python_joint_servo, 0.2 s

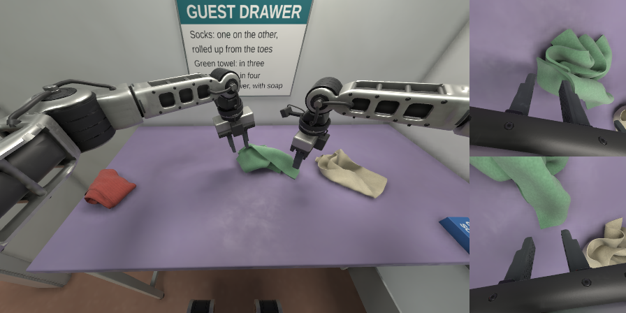R joints 97 43 -102 99 -91 83 4, 476 -203 902, 7 -5 -100, 77 -63 9, 38. L joints 89 10 -90 66 -87 78 71, 533 -17 911, 5 -20 -98, 25 -95 21, 34. Torso joints 368. Base. Head 0 43. Camera 123 0 1246, 73 0 -68, 0 -100 0
right.servo_j([1.700, 0.758, -1.781, 1.721, -1.585, 1.441, 0.069])
right.gripper.move(0.038)
left.servo_j([1.556, 0.174, -1.568, 1.160, -1.517, 1.367, 1.237])
left.gripper.move(0.034)
torso.move(0.368)
base.move(0.000, 0.000, 0.000)
head.move(0.000, 0.750)

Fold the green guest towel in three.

right.servo_j([1.650, 0.747, -1.797, 1.703, -1.625, 1.396, 0.071])
left.servo_j([1.510, 0.165, -1.588, 1.138, -1.543, 1.323, 1.222])
